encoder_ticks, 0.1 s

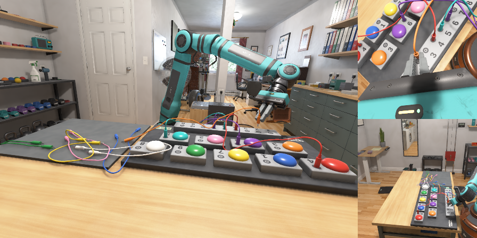R joints -74 10 102 -42 85 -64, 374 568 103, 58 -36 -73, -53 -85 0, 11. Base. Camera 1115 511 289, -89 -35 -29, -38 92 3
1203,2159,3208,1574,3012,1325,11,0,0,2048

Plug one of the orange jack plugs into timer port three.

1208,2148,3230,1565,3005,1329,0,0,0,2048
